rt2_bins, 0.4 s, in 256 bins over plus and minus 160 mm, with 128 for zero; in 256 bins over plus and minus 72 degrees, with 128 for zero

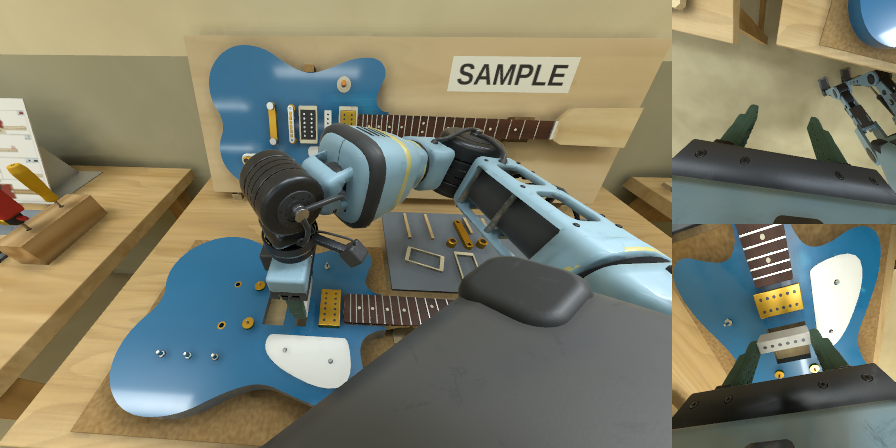R 381 -97 950, 0 -1 -100, -82 58 0, 69. L 355 400 1031, 0 0 -100, -59 -81 0, 70. Base. Head -32 45. Camera 187 -42 1302, 60 -37 -71, -53 -85 0

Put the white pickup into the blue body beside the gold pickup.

0 129 133 127 128 128 128 118 128 128 128 128 128 128 95 128 128 128 128 128
